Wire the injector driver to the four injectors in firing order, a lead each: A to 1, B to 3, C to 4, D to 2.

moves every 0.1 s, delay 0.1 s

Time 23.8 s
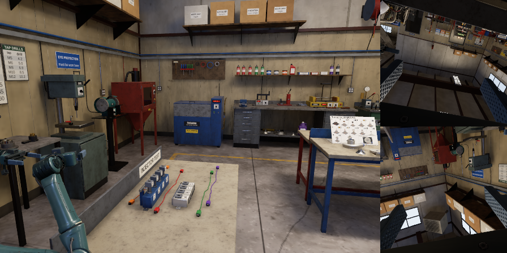C511 R377576490484509598402508483110e419632406 L296604555599507486513502599110e227659517

hold
R500499500 L500499500
R500495500e500495500 L500495500e500495500
R500490500e500490500 L500490500e500490500
R500486500e500485499 L500485500e500485500
R500482500e500482500 L500482500e500482500
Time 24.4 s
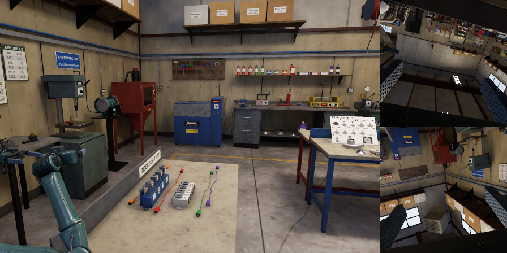C511 R377573490484509598402508483110e419628407 L296601555599507486513502599110e227655517

R500477500e500478501 L500478500e500478501
R500473500e500475503 L500474500e499475502
R500475500e500475502 L500474500e499475502
R500479500e500478500 L500478500e500478500
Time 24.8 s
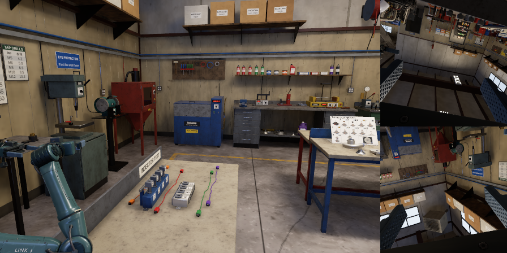C511 R377563490484509598402508483110e419618407 L296591555599507487513501599110e227645518

R500478500e500478500 L500478500e500479500
R500479500e500479500 L500480500e500480500
R500481500e500481499 L500481500e500481499
R500481500e500480499 L500481500e500480499
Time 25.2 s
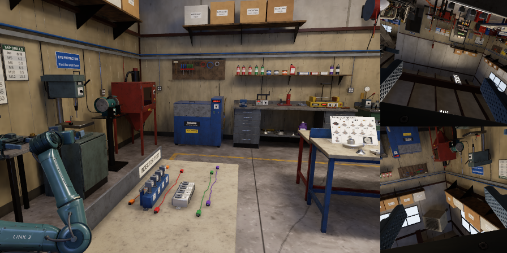C511 R377554490484509598402508483110e419609407 L296582555599507486513502599110e227636518

R500478500e500478500 L500478500e500478500
R500478500e500479500 L500479500e500479500
R500479500e500479500 L500479500e500479500
R500480500e500480500 L500480500e500480500
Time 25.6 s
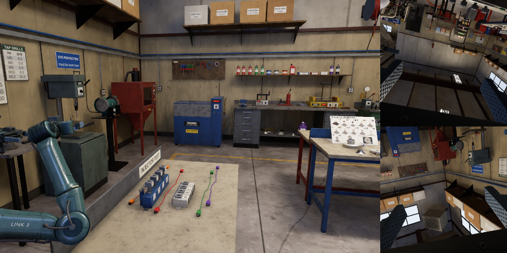C511 R377545490484509598402508483110e419600407 L296573555599507486513502599110e227627518

R500480500e500480500 L500479500e500480500
R500479500e500479500 L500479500e500479500
R500478500e500478500 L500478500e500478500
R500478500e500479500 L500479500e500479500
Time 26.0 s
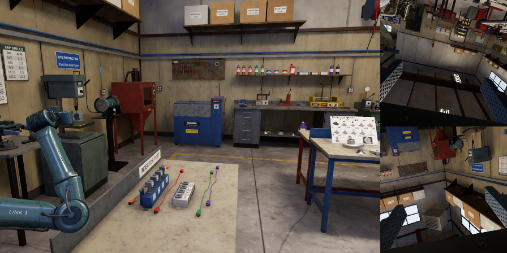C511 R377536490484509598402508483110e419591407 L296564555599507486513502599110e227618518

R500480500e500480500 L500480500e501480499
R500480500e500480500 L500480500e501479500
R500479500e500479500 L500478500e500479500
R500478500e500479500 L500478500e500479500
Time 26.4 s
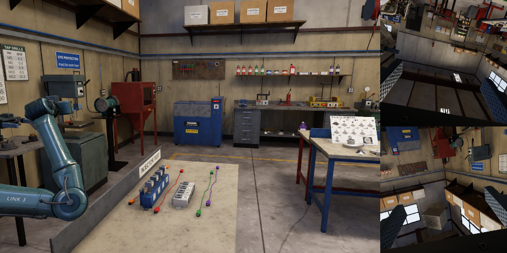C511 R377528490484509598402508483110e419582407 L296555555599507486513502599110e227609518

R500479500e500479500 L500479500e500479500
R500480500e500480499 L500481500e500480499
R500481500e500480499 L500481500e500480499
R500483500e500482498 L500482500e500481498
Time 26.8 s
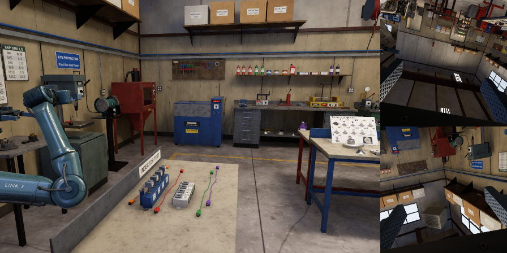C511 R377519490484509598402508483110e419574407 L296546555599507486513502599110e227601518

R500486500e499485497 L500486500e501484497
R500491500e500490498 L500491500e501490498
R500496500
hold
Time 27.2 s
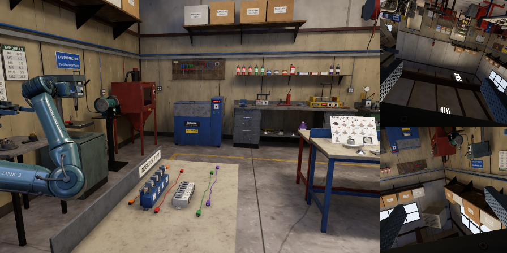C511 R377514490484509598402508483110e419569406 L296541555599507486513502599110e227596517

hold
hold
R501502499498498497500 L500501500504502503500
R504507498496496494500 L501504500508505506500
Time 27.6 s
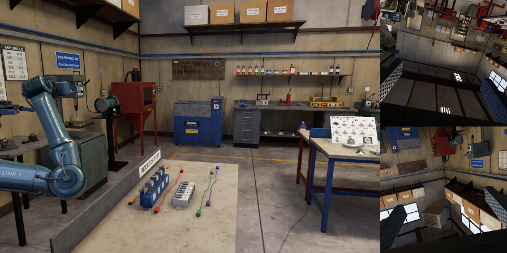C511 R377514490483509598402508483110e419569406 L296541555599507486514501599110e227595518

R509516495492493488500 L503510500514509511500
R514526492489490482500 L504517500519513516500
R522537489487488478500 L505524501522514518500
R528546486485487476500 L507529503524515519500e495473513
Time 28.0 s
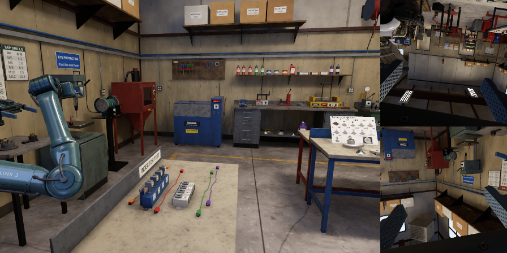C511 R381520488477523595406521472110e420568401 L297545555594525478526486595110e226589522

R533553483484486475500 L508534505524515520500e492471511
R535556481484486475500 L507536506524515520500e491471509
R536558480483486475500 L507540507523515519500e497479508
R536559480483485475500 L508542508523515519500e501483507
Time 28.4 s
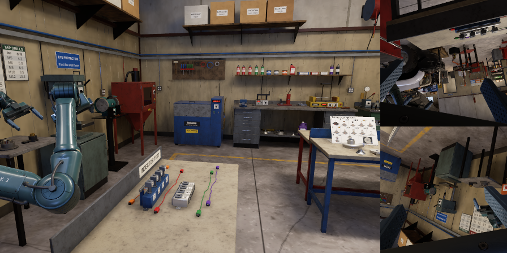C511 R396545480473556579429544445110e420570387 L300561557574562474556464575110e223575528

R536559480483484475500 L508544509523515519500e506490507
R537560480483484475500 L507544509524515519500
R537560481483484476500 L507545509523515518500
R538559484483484476500 L507545509522515518500
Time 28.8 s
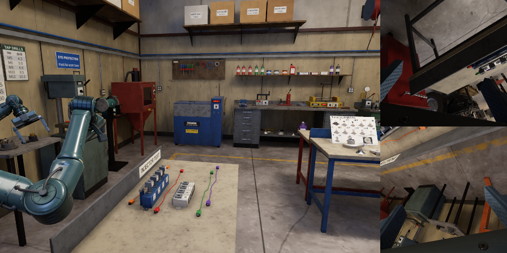C511 R411570472483581556461546420110e420570380 L303580561549586486580462546110e227573530

R538559486484483476500 L507545509522515518500
R538557489484482476500 L507543509522515517500
R537554490484482475500 L506540509522515517500
R533547492485482475500 L505535509521515517500
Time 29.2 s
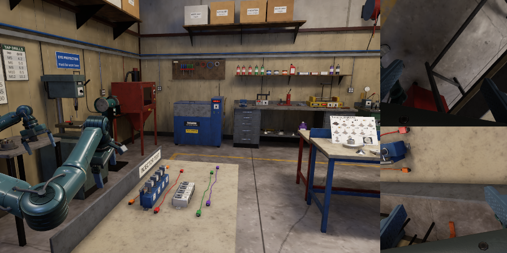C511 R427595466502595532498532405110e419572379 L307599565525597507595474516110e231576531

R527537494485483476500 L503527508521514516500
R521525496486484477500 L502518507519513514500
R513514498489488482500 L500510505514509511500
R507506499493492488500 L500504503508505507500
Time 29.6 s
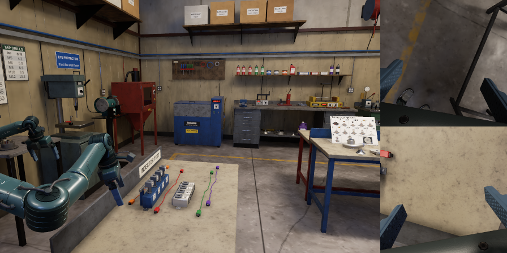C511 R437609463529595515528507404110e419573382 L308609568507594532600495491110e234578531

R503501500497496494500 L500501501504502503500
hold
hold
hold
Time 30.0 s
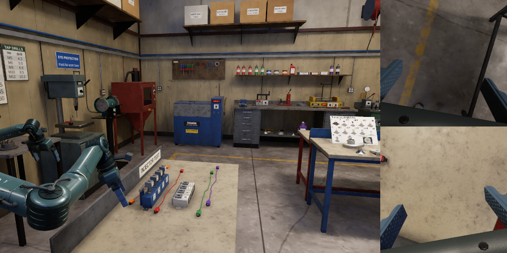C511 R439610463535593513533500406110e419573382 L308610568504593537599500488110e235578531

R500500500 B501500500
B502502500
B505504500
B508506499
B512508499
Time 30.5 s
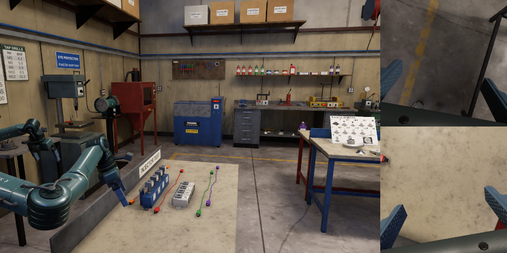C511 R439610465535593513533500406110e419573385 L308610570505593537599500489110e235578534

B514511499
B517513499
B520515499
B523517498
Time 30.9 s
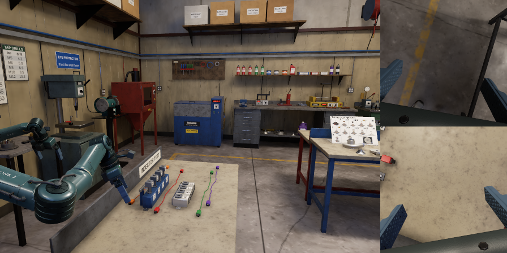C511 R439610472535593513533500406110e419573393 L309610578505593537599500488110e235578543

B525519498
B527520498
B530522498
B533524498
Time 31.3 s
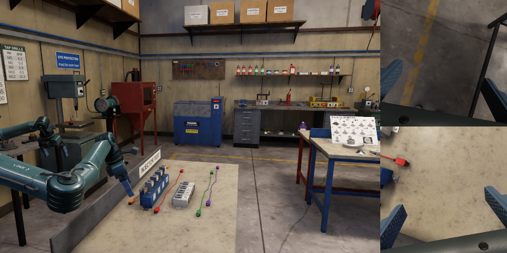C511 R440610485535593512532500405110e420573407 L310610591505593537599500488110e237578557

B535526498
B537528497
B539529497
B541530497
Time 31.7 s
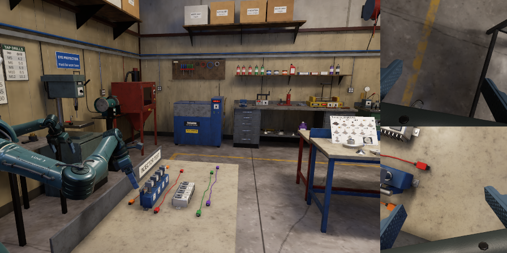C511 R441610503535593512531500405110e421573425 L312610610505593537599500487110e239578577

B543532497
B545534497
B546535497
B548536497
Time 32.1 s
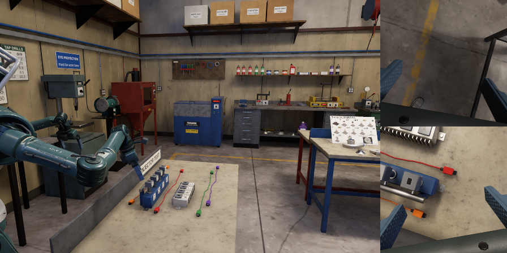C511 R443610525535593512531500405110e422573447 L315610633505593537599500486110e241578601

B550537496
B551538496
B552538496
B553539497
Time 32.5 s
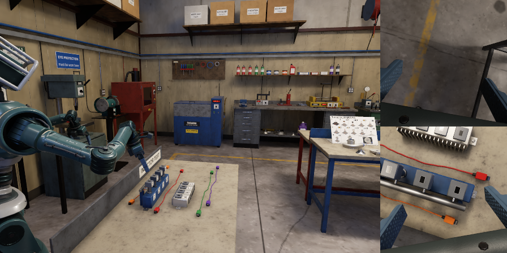C511 R445610549535593511530500405110e423573473 L318610659506593537599500485110e244578629

B554540497
B555541496
B556541496
B556541496
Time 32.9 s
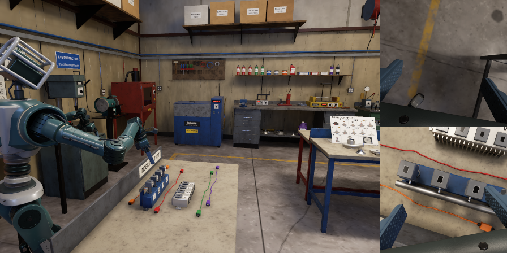C511 R448610576536593511529500404110e425573500 L322610688506593537599500484110e248578658

B556542496
B556542496
B556542496
B555541496
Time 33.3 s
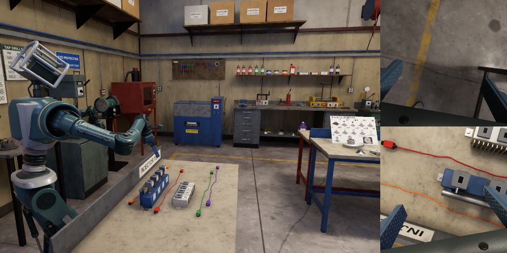C511 R451610604536593511528500404110e427573528 L327610717507593537599500483110e252578688

B555541496
B555541496
B554540496
B553539497
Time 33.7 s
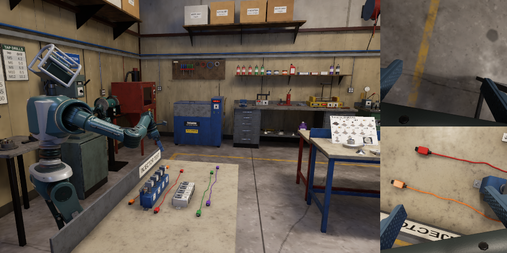C511 R455610632536593510526500404110e430573556 L331610746507593537598500482110e256578718

B553539497
B552538496
B550538496
B549536497
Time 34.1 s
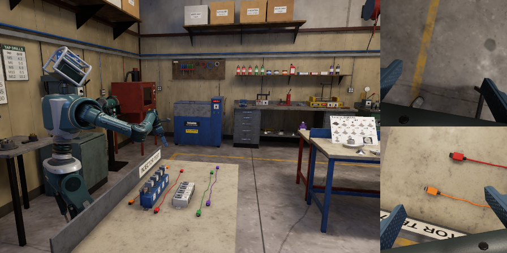C511 R458610654536593510525500403110e432573575 L336610770507593537598500481110e260578739

B547535497
B546534497
B544533497
B542532497
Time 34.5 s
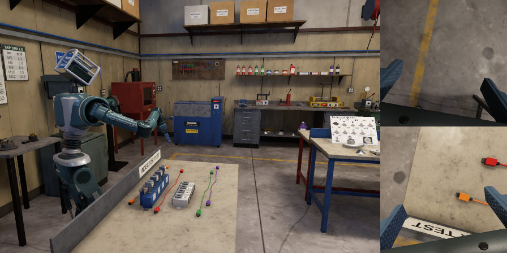C511 R461610678536593510525500403110e434573599 L340610795508593537598500480110e264578764

B540530497
B539529497
B536526497
B534525498
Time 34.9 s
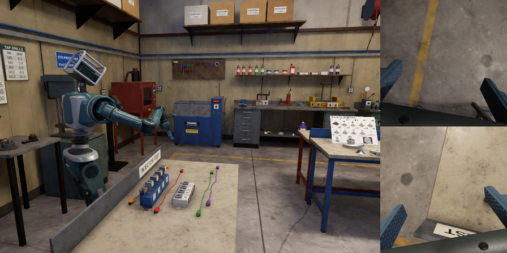C511 R465610701536593509524500403110e437573624 L345610818508593536598500479110e269578791

B531523498
B529522498
B526520498
B524518498
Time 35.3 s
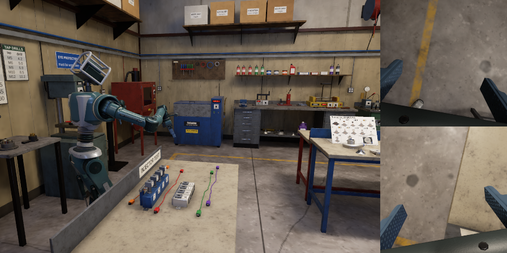C511 R467610716536593509523500403110e439573639 L348610834508593536598500478110e271578807

B521515498
B519513499
B516512499
B513510499
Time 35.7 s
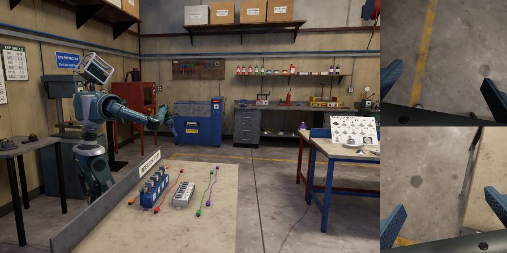C511 R469610726536593509523500403110e441573648 L350610845508593536598500478110e274578817

B509508499
B507505500
B504503500
hold
